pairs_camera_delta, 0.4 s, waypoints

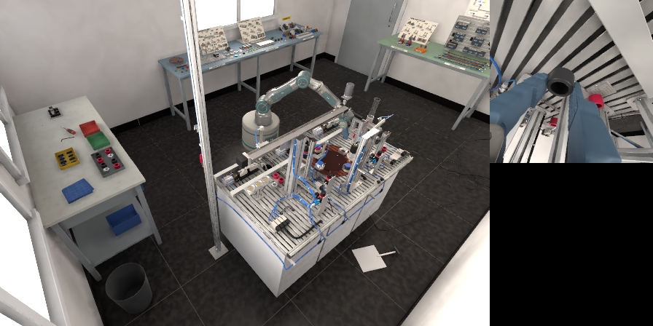R 850 -235 2265, 38 77 51, 37 -63 68, 39. Base. Camera 2240, 0 -73 -68

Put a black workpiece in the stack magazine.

position x=-46 y=-144 z=-59 rotation rx=+0.1 ry=-0.2 rz=+0.2 grip=-8 | base forward=+0 left=+0 turn_left=+0.0
